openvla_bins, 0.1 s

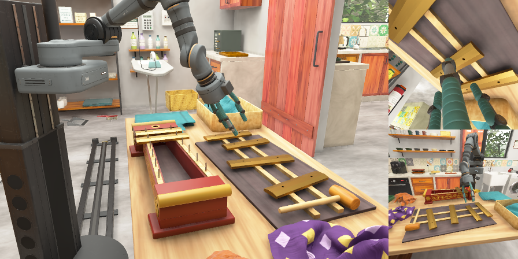R 147 -16 1087, 51 72 47, -79 60 -7, 69. Base. Camera 440, 0 -95 -32

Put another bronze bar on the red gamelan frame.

138 131 134 128 127 128 137 128 128 128
